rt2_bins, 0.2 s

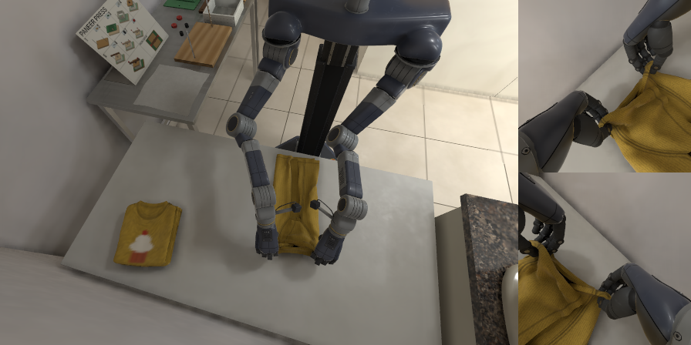R 684 -88 47, 2 9 -100, 97 25 5, 2, tips 16 41 122, 21 58 125, 4 58 124, -12 55 122, -27 57 109. L 659 66 46, 5 -6 -100, -97 22 -6, 3, tips 17 -41 122, 22 -59 125, 4 -60 124, -12 -55 122, -28 -58 109. Base. Camera 824 -82 943, -42 -13 -90, -25 97 -3

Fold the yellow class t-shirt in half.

0 121 126 141 129 123 128 255 128 129 128 128 128 128 128 128 128 128 128 128 128 128 128 122 127 142 129 123 128 255 128 128 128 128 128 128 128 128 128 128 128 128 128 128 128 128 128 128
